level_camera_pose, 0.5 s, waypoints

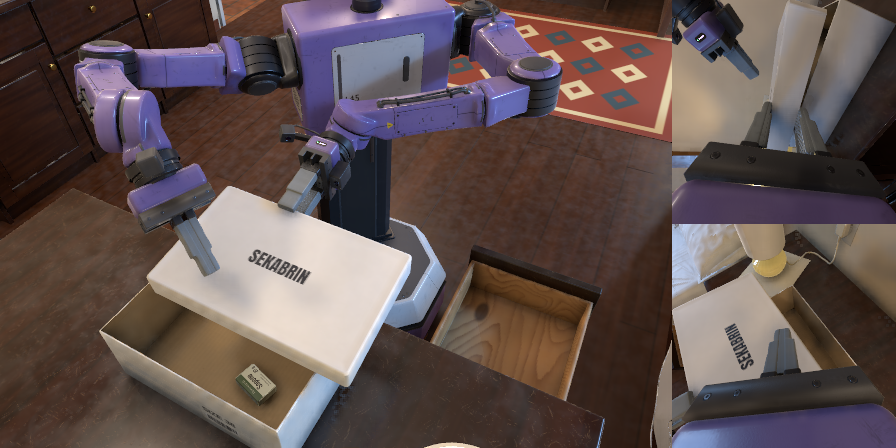R -190 496 445, 44 68 -58, -80 0 -60, 0. L -97 547 597, -48 18 -86, 4 98 18, 35. Camera 873, -3 70 72, 100 5 0
R452624361544568442420500440000 L476637399452518414504598518035

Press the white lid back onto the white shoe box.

L456637385450519415505598519025
